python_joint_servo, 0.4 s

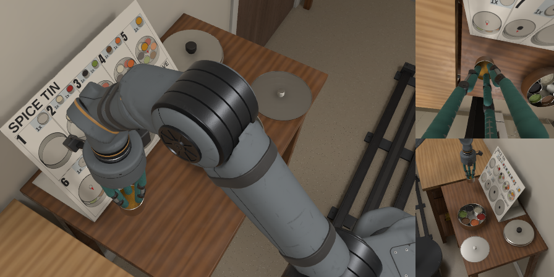R joints -43 46 37 99 -14 51 111, 564 87 113, 0 0 -100, 79 -61 0, 31. Torso joints 806. Camera 240 318 914, 27 -46 -85, -86 -52 0
arm.servo_j([-0.745, 0.796, 0.646, 1.728, -0.236, 0.889, 1.940])
arm.gripper.move(0.031)
torso.move(0.806)

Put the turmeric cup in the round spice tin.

arm.servo_j([-0.627, 0.905, 0.572, 1.850, -0.221, 0.839, 1.727])
